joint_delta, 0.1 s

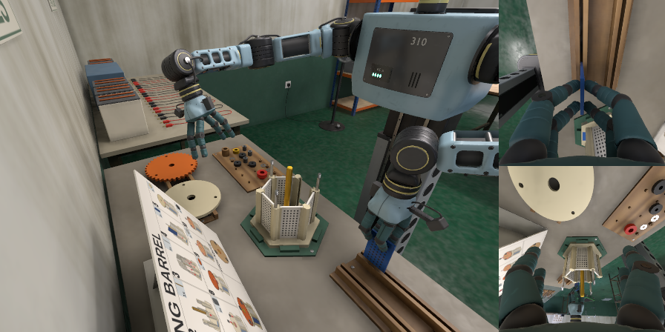R joints 79 33 -74 54 -79 96 -8, 566 -205 208, -20 37 -91, -87 -49 0, 112, tips 19 -66 131, 19 66 131, -19 66 131, -19 -66 131. L joints 79 63 -101 125 -106 76 64, 369 214 107, 0 0 -100, 100 -2 0, 2, tips 18 9 131, 19 -9 132, -19 -9 132, -19 9 132. Torso joints 736. Base. Camera 801 396 538, -42 -73 -54, -86 51 -1

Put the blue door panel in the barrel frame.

R500500500501500500500500t500500500i500500500m500499500r500500500 L527510523522533537507498t500480487i500531478m500531478r500469478
